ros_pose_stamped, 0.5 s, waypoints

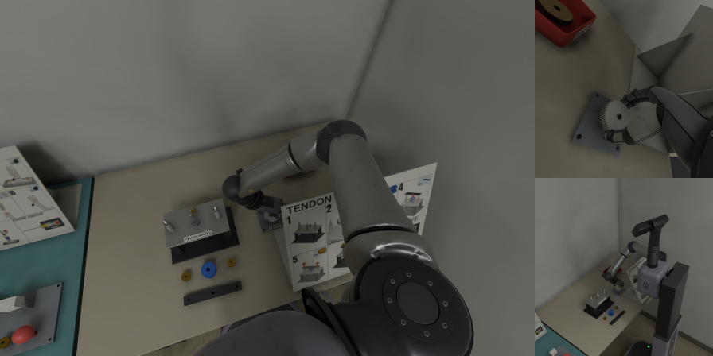R 397 -172 40, 0 0 -100, -43 -90 0, 49, tips 13 8 105, 20 71 105, 5 70 105, -8 34 52. Base. Head -24 57. Camera 115 -30 744, 49 -22 -84, -41 -91 0
pose: {position: {x: 0.3975, y: -0.1716, z: 0.0399}, orientation: {x: 0.976, y: -0.218, z: -0.002, w: 0.001}}
gripper: {position: 0.0494}
thumb: {thumb_x: 0.0132, thumb_y: 0.0085, thumb_z: 0.1047}
index: {index_x: 0.0198, index_y: 0.0706, index_z: 0.1053}
middle: {middle_x: 0.0053, middle_y: 0.0704, middle_z: 0.1049}
ring: {ring_x: -0.0084, ring_y: 0.0340, ring_z: 0.0517}
base: {forward: 0.0000, left: 0.0000, turn_left: 0.000}
head: {pan: -0.419, tilt: 1.002}

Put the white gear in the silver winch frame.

pose: {position: {x: 0.3977, y: -0.1714, z: 0.1345}, orientation: {x: 0.976, y: -0.218, z: -0.002, w: 0.001}}
gripper: {position: 0.0348}
thumb: {thumb_x: 0.0141, thumb_y: 0.0251, thumb_z: 0.1028}
index: {index_x: 0.0190, index_y: 0.0611, index_z: 0.1046}
middle: {middle_x: 0.0053, middle_y: 0.0611, middle_z: 0.1033}
ring: {ring_x: -0.0084, ring_y: 0.0340, ring_z: 0.0490}
base: {forward: -0.0001, left: 0.0001, turn_left: 0.000}
head: {pan: -0.419, tilt: 0.999}
